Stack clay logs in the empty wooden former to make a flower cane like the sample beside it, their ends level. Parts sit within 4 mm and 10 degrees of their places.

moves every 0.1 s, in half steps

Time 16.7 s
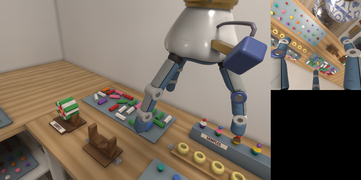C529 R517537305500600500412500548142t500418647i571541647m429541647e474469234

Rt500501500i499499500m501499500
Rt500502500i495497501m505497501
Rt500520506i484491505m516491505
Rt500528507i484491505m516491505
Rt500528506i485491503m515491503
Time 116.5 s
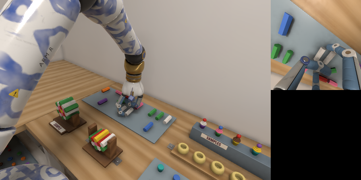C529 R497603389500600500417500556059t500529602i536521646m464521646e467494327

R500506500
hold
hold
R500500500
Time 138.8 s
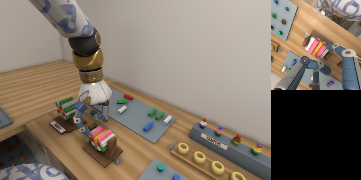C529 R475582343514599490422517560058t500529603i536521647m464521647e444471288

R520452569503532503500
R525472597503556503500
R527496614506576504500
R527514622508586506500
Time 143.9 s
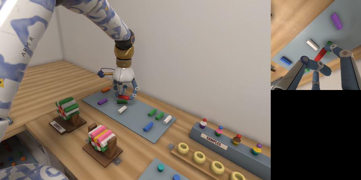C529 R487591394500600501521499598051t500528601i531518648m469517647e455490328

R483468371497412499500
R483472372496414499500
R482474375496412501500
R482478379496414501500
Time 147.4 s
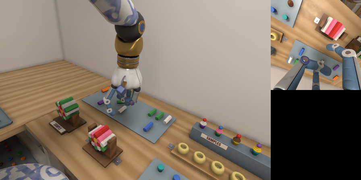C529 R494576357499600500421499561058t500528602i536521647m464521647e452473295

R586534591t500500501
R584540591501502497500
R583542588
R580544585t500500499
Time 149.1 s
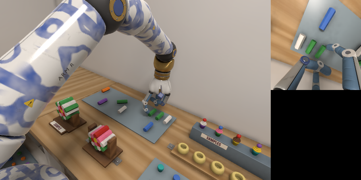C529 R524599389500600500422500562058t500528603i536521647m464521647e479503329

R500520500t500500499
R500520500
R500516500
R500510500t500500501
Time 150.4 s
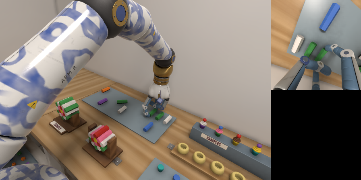C529 R524604389500600500422500562052t500529603i532519647m468518647e480505330

Ri496497500m504498500
Rt500500499i496497500m506498499
Ri495498500m507498499
Ri494499499
Ri493500498
Rt500500501i492501499m507500499
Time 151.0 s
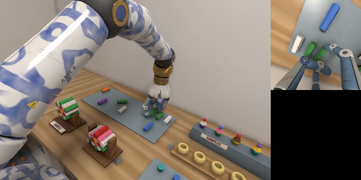C529 R524604389500600500422500562050t500529602i531517647m469517647e480505330

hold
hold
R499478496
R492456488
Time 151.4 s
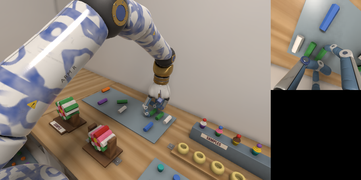C529 R524603389500600500422500562051t500529603i531518648m469518647e479504330

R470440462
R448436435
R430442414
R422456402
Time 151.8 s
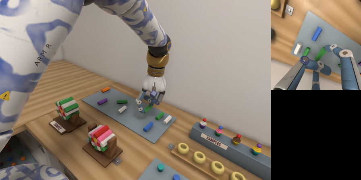C529 R515590377501600501422500562051t500529603i531519648m469518647e471489318

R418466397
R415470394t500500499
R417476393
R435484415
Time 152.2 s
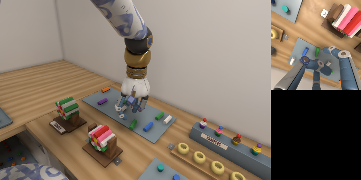C529 R497583355501600501422500562043t500529602i524518646m476517646e457475299

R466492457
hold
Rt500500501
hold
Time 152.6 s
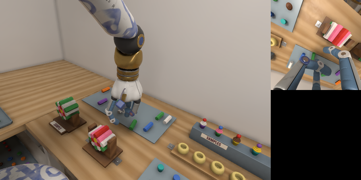C529 R493582350500600500422500562043t500529602i524518646m476517646e454473294

R500500500500500500500t500499500i505499500m495500500
R500500500
Rt500500499i505500500m495500500
Rt500501500i505501500m495502500
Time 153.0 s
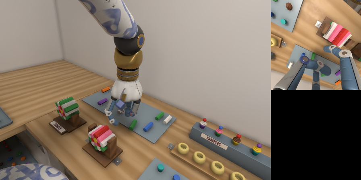C529 R493582350500600501422500562047t500528602i528517647m472517646e454473294

Ri504502500m495502500
Ri504502500m495502500
Ri504503500m495503500
Rt500499500i504502500
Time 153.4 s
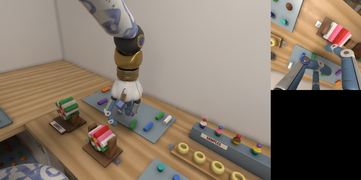C529 R493582350500600500422500562055t500529602i533519647m466519646e454473294

Rt500499499
Rt500499500
hold
Rt500500501
hold
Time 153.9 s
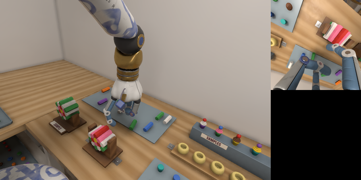C529 R493582350500600500422500562058t500528602i536520647m464521646e454473294

hold
R506504511500498500500t500500499
R515508525500492500500
R529516547498480501500
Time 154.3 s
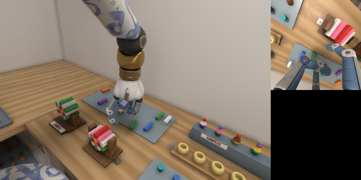C529 R495584353500600500419500559058t500528602i536520647m464521646e455474297

R540524567500468500500t500500501
R544532572500464500500
R537536563502466499500
R525536542502476499500
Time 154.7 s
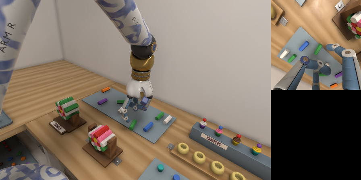C529 R503591367500600500407500537058t500528603i536520647m464521646e465481309

R514534523502488499500t500500499
R505524509
R501514502
R500506500
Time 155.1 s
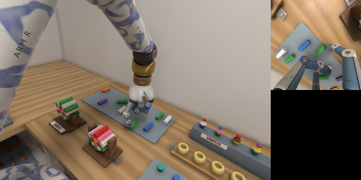C529 R504595369500600500406500535058t500528602i536520647m464521646e468484313

R500502500t500500501
hold
hold
R500512500500498500500t500500499
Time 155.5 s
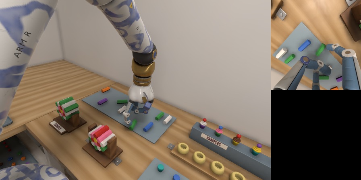C529 R504596369500600500406500535058t500528603i536520647m464521646e468484313

R498528501
R498534501
R497530499t500500501
R499520498t500500501
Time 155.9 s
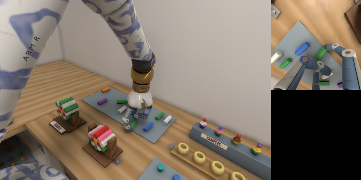C529 R504602369500600500406500534058t500528602i536520647m464521646e470487316

R500512500
hold
R500502500t500500499
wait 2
Rt500500501i496498500m503498500
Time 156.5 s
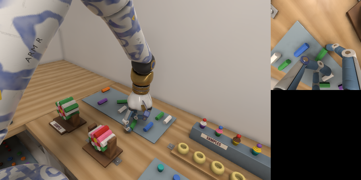C529 R504604369500600500406500534058t500528602i536520647m464521646e470487316

Rt500500501
Ri496498500m503498500
Ri496498500m503498500
Rt500500499m503498500
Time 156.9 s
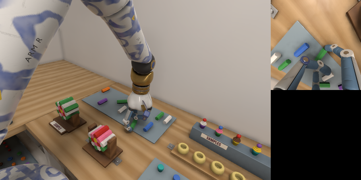C529 R504604369500600500406500534052t500528602i531518647m467518646e470487316

Ri497498500m503498500
Ri496498500m503499501
Rt500500501i495498500m504499501
Rt500500501
Ri494499499m506499500
Ri494500499m507499499
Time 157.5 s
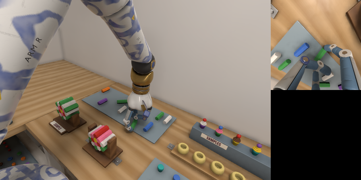C529 R504603369500600500406500534051t500528603i531517647m468518648e470487316

Ri494501499m507500499
R502498499
R499482498
R495460493500502500500
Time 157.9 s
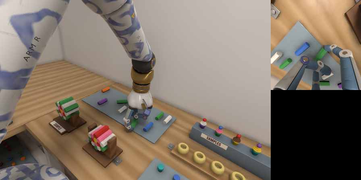C529 R504601369500600500406500534051t500528603i531518647m469518648e470487315

R483436474500510500500
R467424454500518500500
R451424430500524500500
R439432415498526501500
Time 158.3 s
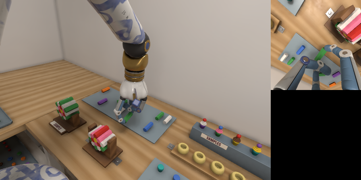C529 R496585358501600501412500547051t500528603i531518647m469518648e460477303

R435446410498528501500
R438460411498526501500
R448482416499522503500
R463504428499514503500
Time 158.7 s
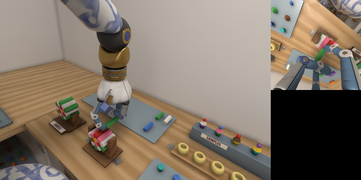C529 R484579340501600501421500561051t500528603i531518647m469518648e446470284

R482524453499508503500
R495534474
R502530489
R504520494498500501500
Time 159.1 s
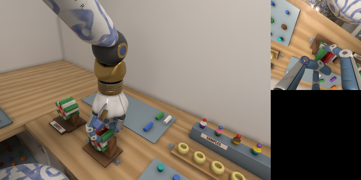C529 R484585335500600501422499563051t500528603i531518647m469518648e446470282

R503510497
hold
hold
hold
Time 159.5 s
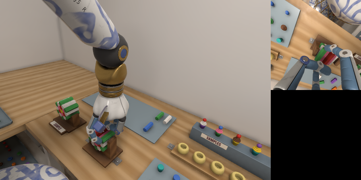C529 R484586334500600500422500563051t500528603i531518647m469518648e446470284

Ri504502500m496502500
Rt500500499
Ri504503500m496503500
Ri503502500m497502500
Rm499501499
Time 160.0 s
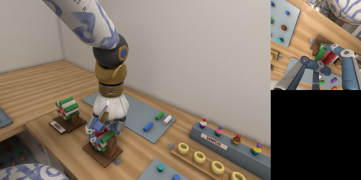C529 R484586334500600500422500563058t500528602i535521648m464521648e446470283

Rt500500501i501500499
hold
hold
hold
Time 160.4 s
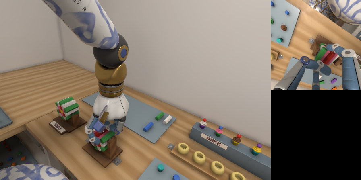C529 R484586334500600500422500563058t500528603i535521647m464521647e446470283

R500482500t500500499
R504462505
R520448521t500499500
R542450541t500500501
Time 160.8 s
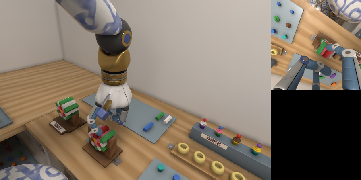C529 R486577337500600500422500563058t500528602i535521647m464521647e445470281

R564470563
R579494581
R588514588t500500499
R588526588
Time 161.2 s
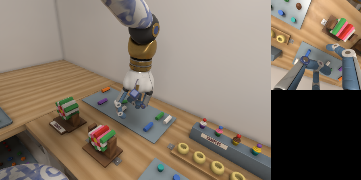C529 R503577354499600500422500563058t500528602i535521647m464521647e456474295

R585534587
R584538585
R582540584501498497500t500500501
R581542582
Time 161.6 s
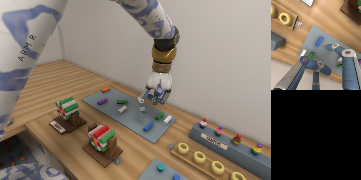C529 R521585372499600499422500562058t500528602i535521647m464521647e471486313

R569542571
R556538557t500500499
R540536541
R526534527
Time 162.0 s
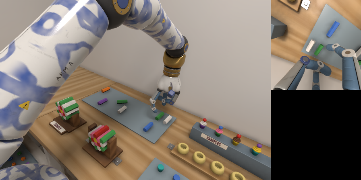C529 R531593382499600499422500562058t500528602i535521647m464521647e481500324

R513524513t500500501
R503514503t500500501
hold
hold
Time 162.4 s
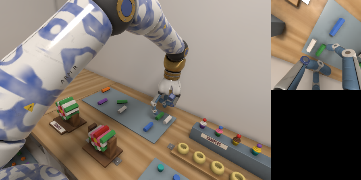C529 R532596383500600500422500562058t500528603i535521647m464521647e483503326

Rt500500499
hold
R500502500
R498514501t500500501
R496528501t500500501
